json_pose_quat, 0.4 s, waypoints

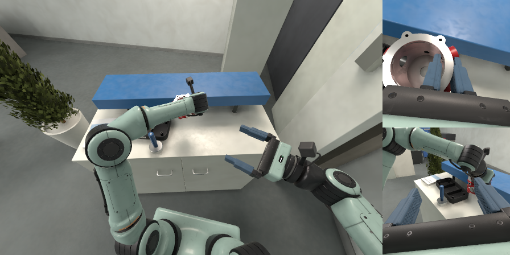R 252 -74 1271, 36 93 -7, 92 -35 20, 94. L 547 119 1136, 72 25 -65, 32 -95 0, 21. Camera 29 15 1615, 59 12 -80, 20 -98 0
{"right": {"position": [0.252, -0.074, 1.271], "rotation": [0.326, -0.561, -0.470, -0.599], "gripper": 0.094}, "left": {"position": [0.547, 0.119, 1.136], "rotation": [0.070, -0.896, -0.148, -0.414], "gripper": 0.021}}

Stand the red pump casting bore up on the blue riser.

{"right": {"position": [0.251, -0.074, 1.271]}, "left": {"position": [0.620, 0.147, 1.201], "rotation": [0.014, -0.907, -0.015, -0.422], "gripper": 0.000}}
